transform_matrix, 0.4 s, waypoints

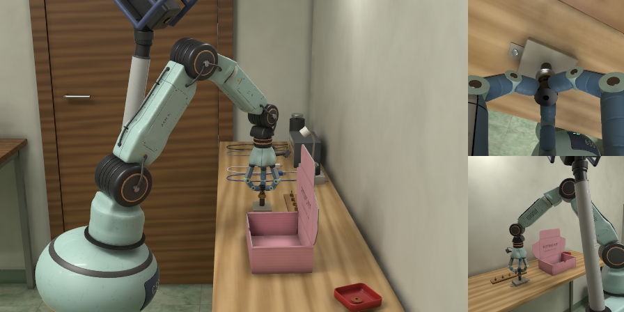R 320 345 71, 0 1 -100, -3 -100 -1, 17, tips 0 -17 132, 16 2 132, -13 10 132. Base. Camera 394 -1421 681, -9 96 -27, 100 9 0
matrix: 1.000 -0.026 0.003 0.320 -0.026 -1.000 0.008 0.345 0.002 -0.008 -1.000 0.071; gripper: 0.017; thumb: 0.000 -0.017 0.132; index: 0.016 0.002 0.132; middle: -0.013 0.010 0.132
base: 0.000 0.000 0.000

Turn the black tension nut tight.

matrix: 0.991 0.131 0.002 0.319 0.131 -0.991 0.009 0.345 0.003 -0.009 -1.000 0.073; gripper: 0.026; thumb: 0.000 -0.022 0.132; index: 0.020 0.005 0.132; middle: -0.017 0.012 0.132
